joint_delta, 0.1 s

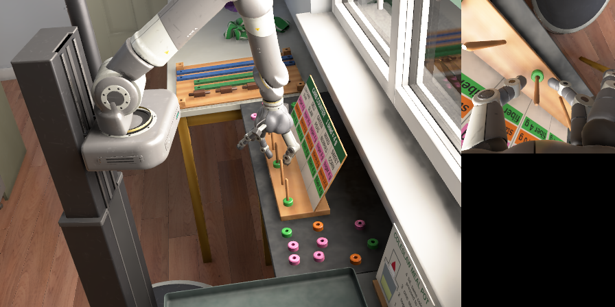R joints -6 46 29 124 -64 28 -71, 418 227 61, 0 0 -100, -83 56 0, 42, tips 0 -35 176, 30 121 160, 0 30 178, -30 119 161. Torso joints 878. Camera 531 -1227 1083, -14 81 -56, 99 10 -11

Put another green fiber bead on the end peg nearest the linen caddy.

R526480565469547604386498t500502500i500503497m500500500r500505496
